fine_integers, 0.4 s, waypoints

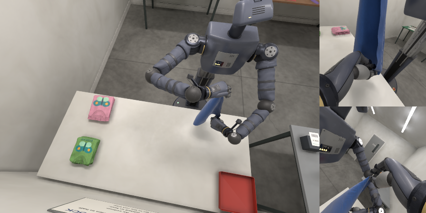R 393 -39 622, -26 51 -82, -38 73 57, 0, tips 15 45 122, 21 56 125, 4 55 124, -12 51 122, -28 53 109. L 405 50 292, -69 19 -70, 27 96 -1, 0, tips 16 -41 125, 23 -52 126, 4 -50 125, -12 -47 122, -28 -49 109. Base. Camera 843 -304 1298, -41 -7 -91, -17 99 1
39267,-3949,62225,6853,-27857,-8728,0,1484,4488,12211,2127,5558,12519,376,5462,12403,-1210,5112,12158,-2805,5323,10947,40476,5031,29246,-3253,-23330,-1244,0,1583,-4123,12548,2293,-5242,12635,434,-4967,12542,-1246,-4715,12175,-2777,-4878,10947,0,0,0

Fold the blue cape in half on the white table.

41529,-7468,61634,4303,-28837,-9067,0,1673,5225,11933,2005,4871,12237,398,5280,12319,-1210,5105,12159,-2798,5319,10947,43348,6509,31567,-1820,-23995,-233,0,1624,-5955,11886,2039,-3992,12214,400,-4594,12365,-1246,-4707,12175,-2771,-4873,10947,14,0,-1
